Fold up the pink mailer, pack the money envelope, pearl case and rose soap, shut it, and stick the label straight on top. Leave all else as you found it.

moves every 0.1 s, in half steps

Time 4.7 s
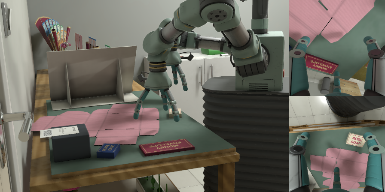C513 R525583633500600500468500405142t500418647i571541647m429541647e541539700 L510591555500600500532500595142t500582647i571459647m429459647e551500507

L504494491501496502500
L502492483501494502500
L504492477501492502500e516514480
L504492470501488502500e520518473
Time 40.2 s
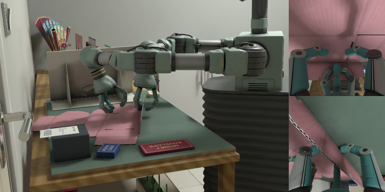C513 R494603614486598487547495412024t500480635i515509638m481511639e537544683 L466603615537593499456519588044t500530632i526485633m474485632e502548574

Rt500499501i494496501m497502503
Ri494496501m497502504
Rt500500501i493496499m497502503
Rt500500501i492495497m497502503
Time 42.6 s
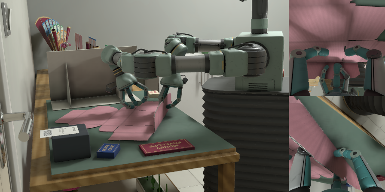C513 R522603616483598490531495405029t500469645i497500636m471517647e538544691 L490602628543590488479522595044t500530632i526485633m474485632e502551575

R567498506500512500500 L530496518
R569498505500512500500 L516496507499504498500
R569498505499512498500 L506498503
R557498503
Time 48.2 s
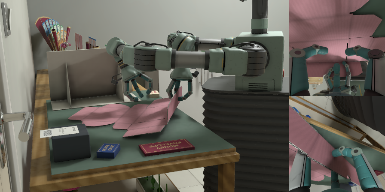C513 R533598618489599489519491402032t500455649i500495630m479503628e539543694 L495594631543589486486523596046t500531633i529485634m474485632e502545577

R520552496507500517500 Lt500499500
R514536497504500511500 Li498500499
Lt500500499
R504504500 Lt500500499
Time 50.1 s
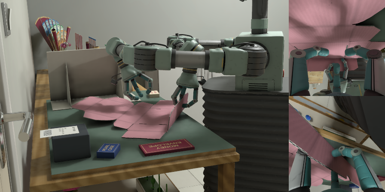C513 R536604615482598491516494401032t500455649i500495630m479503628e538545689 L494594631543589485485523596045t500531632i526485632m474485632e502545577

R488494520501486502500 L460488431490464515500e498500439
L442484404486450519500e499496420
R497496506 L436482392484444520500e504494416
R501498502502498499500 L435482390484444520500
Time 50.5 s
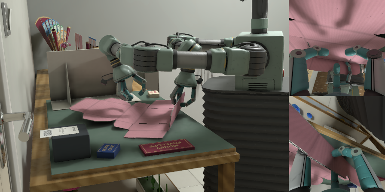C513 R535603617482598491521495402032t500455649i500494630m479503628e538544692 L486592618538592489462527588045t500531632i526485632m474485632e502544566

R501498502 L435482390484442520500
L435482390484442520500
R503490501 L435480390486442519500
R506454499500500504500 L435482390487442518500
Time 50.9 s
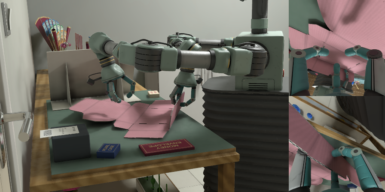C513 R535603618483598491521495402032t500455649i500494630m479503628e538544692 L473589598530595493429527565045t500531632i526485632m474485632e504541553

R510416497 L436482392490442519500
R509402488494506501500 L436482392490440519500
R504412477485514494500 L436480392490440519500
R498434467474520487500 L434480393491440516500
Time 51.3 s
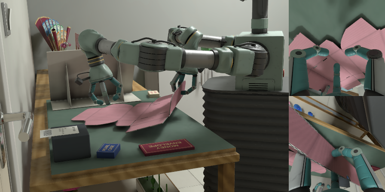C513 R536589615482598488516491402032t500455649i500494630m479503628e539536691 L462587580522598497409521536045t500531632i526485632m474485632e507540543

R492450461467524482500 L437482398491444516500
R491462459463526479500 L457486426493460513500
R492466456463528479500 L480492459495478507500
R492466456463528479500
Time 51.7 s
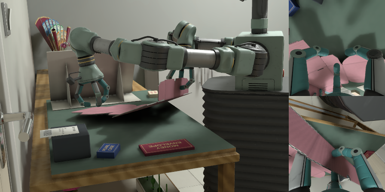C513 R534582607491595471500470404032t500454649i499494630m479503628e539542692 L454585568516599498402516514045t500531632i526485632m474485632e508538540

R493468458464526481500
R494476469474520487500 L504496503
R498488483484510493500
R502494495
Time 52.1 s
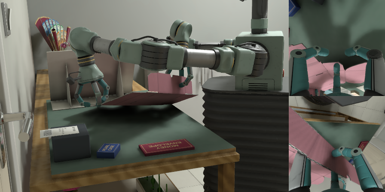C513 R533579602494591459487459410032t500454649i499494630m479503629e538549692 L454585568516599497402516514045t500531632i526485632m474485632e508538540

hold
hold
hold
R507512512508494507500
R510526522519488510500
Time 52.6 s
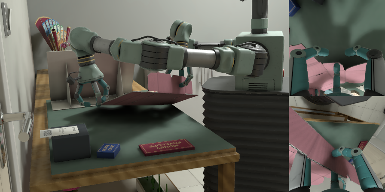C513 R533579602494591459488459410032t500455649i499494630m479503629e538549692 L454585568516599497402516514045t500531632i526485632m474485632e508538540

R515538531528484514500
R514540533531482515500
R517540534532482517500
R515542535532482517500
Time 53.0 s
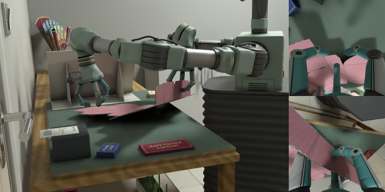C513 R535586608490596474500474403032t500455649i499494630m479503629e538544691 L454585568516599497402516514045t500531632i526485632m474485632e508538540

R517544534532482517500
R516550532529482516500
R514560525523486513500
R509570516516490507500
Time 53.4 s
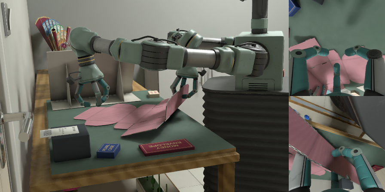C513 R537595613483598489511491401032t500455649i499494630m479503629e538540689 L454585568516599497402516514045t500531632i526485632m474485632e508538540

R505560509
R503544505
R504522503
hold
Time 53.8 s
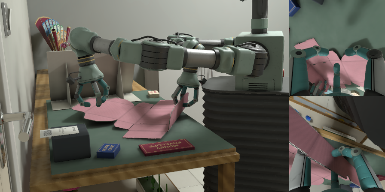C513 R537604614482598492513494401032t500454649i500494630m479503628e538544688 L454585568516599497402516514045t500531632i526485632m474485632e508538540

hold
hold
Rt500501500i502501504m497503498
Rt500499500i511506509m495503498
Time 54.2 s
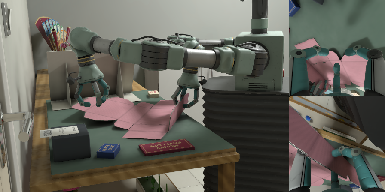C513 R537604614482598492513494401032t500455649i500495632m478504627e538545688 L454585568516599497402516514045t500531632i526485632m474485632e508538540

Rt500499500i511508509m495507500
Rt500499500i510511508m492512506
Rt500501500i511510507m498507505
Rt500501500i511508505m500502504
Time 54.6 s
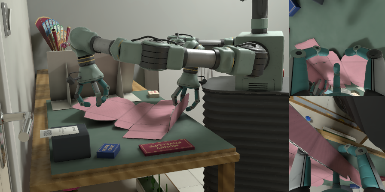C513 R537604614482598492513495401045t500454649i514507643m472513632e538545688 L454585568516599497402516514045t500531632i526485632m474485632e508538540

Ri511506503m500499503
Ri510505502m499500504
Ri510505501
Ri509505501m498501504
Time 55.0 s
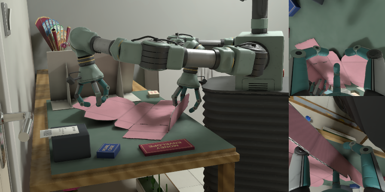C513 R537604614482598492513495401055t500455649i526513645m472513636e538545688 L454585568516599497402516514045t500531632i526485632m474485632e508538540

Rm497502504
Rm497502503
Rm497501502
hold
R499494503t500505495i500502490m503502494
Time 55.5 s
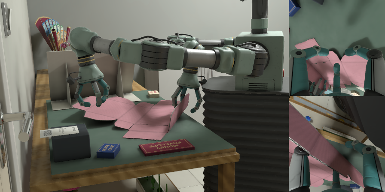C513 R537604614482598492513495401061t500455649i531516645m468515640e538545688 L454585568516599497402516514045t500531632i526485632m474485632e508538540

R493488504t500512485i497500487m504502494
R489482504t500512484i496499489m504501494
R487478505t500509489i499500495m503499497
R491466505t500500499i499500499m502499499
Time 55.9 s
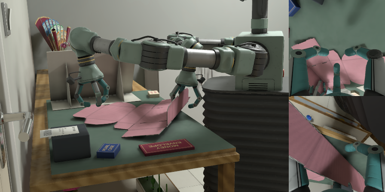C513 R535602615482598492513495401046t500469633i527515633m473516633e538543689 L454585568516599497402516514045t500531632i526485632m474485632e508538540

R497448504
R504430500t500499499
R508420498t500502499i499499500m501499500
R508424493495504498500t500503499i496498498m504497498
